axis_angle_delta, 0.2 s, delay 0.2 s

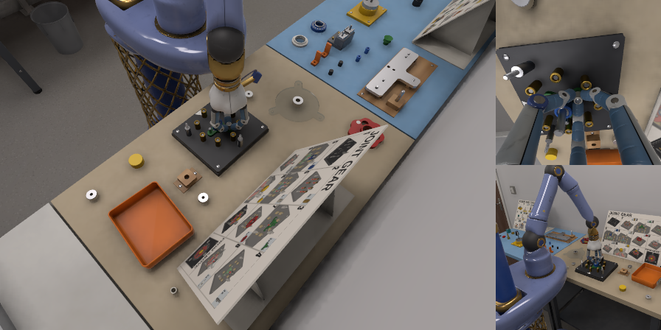R 380 -133 896, 2 -2 -100, 81 -59 3, 9, tips 0 -13 146, 11 6 146, -10 6 146. Base. Camera 715 -445 1517, -30 36 -88, 73 68 3

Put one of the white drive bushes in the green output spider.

gripper: 1.5; thumb: 0.0 -0.3 0.0; index: 0.2 0.1 0.0; middle: -0.2 0.1 0.0
base: 0.0 0.0 0.0
